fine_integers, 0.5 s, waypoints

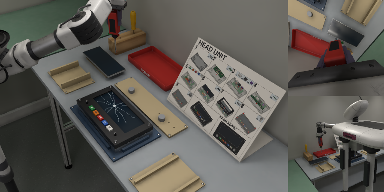R 763 64 1104, 1 0 -100, -62 78 0, 42. Base. Camera 99 -1079 1804, 45 61 -65, 81 -58 1
76270,6351,110410,-10319,29622,-40,4188,0,0,0

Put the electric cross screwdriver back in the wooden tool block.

86074,18628,110572,-842,31294,53,3190,11,6,1
